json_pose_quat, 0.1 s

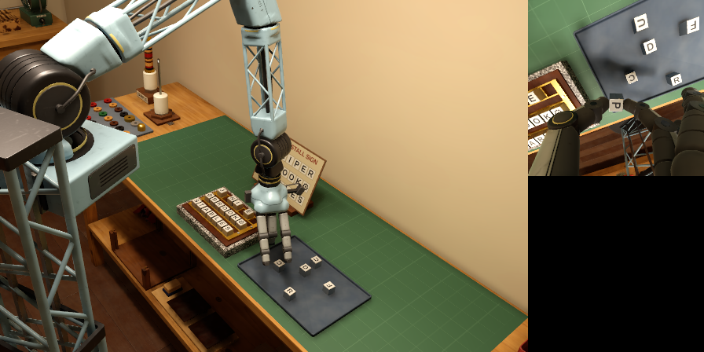R 499 -277 107, -4 -3 -100, -76 -65 5, 20, tips 0 -23 176, 30 112 167, 0 21 178, -30 115 165. Camera -579 -743 1094, 76 34 -56, 44 -90 5
{"arm": {"position": [0.499, -0.277, 0.107], "rotation": [0.022, 0.908, -0.419, -0.010], "gripper": 0.020, "thumb": [0.000, -0.023, 0.176], "index": [0.030, 0.112, 0.167], "middle": [0.000, 0.021, 0.178], "ring": [-0.030, 0.115, 0.165]}}

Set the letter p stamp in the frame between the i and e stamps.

{"arm": {"position": [0.527, -0.246, 0.107], "rotation": [0.020, 0.975, -0.221, -0.005], "gripper": 0.006, "thumb": [0.000, -0.019, 0.175], "index": [0.030, 0.111, 0.167], "middle": [0.000, 0.015, 0.176], "ring": [-0.030, 0.117, 0.164]}}
